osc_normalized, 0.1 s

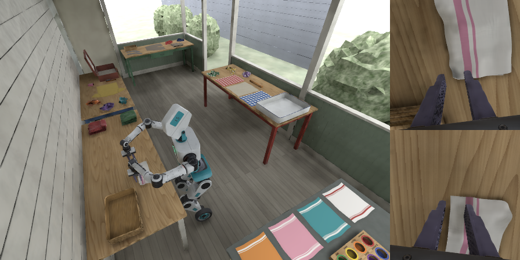R 553 -209 65, -7 2 -100, -100 -6 7, 32. L 522 45 70, 4 -8 -100, -100 -6 -4, 32. Base. Camera 295 1222 1506, -21 -74 -64, -95 32 -5

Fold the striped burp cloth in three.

[0.001, -0.001, -0.048, -0.012, -0.003, 0.007, 0.50, 0.003, -0.002, -0.037, 0.017, 0.004, 0.000, 0.50, 0.000, 0.000, 0.000]
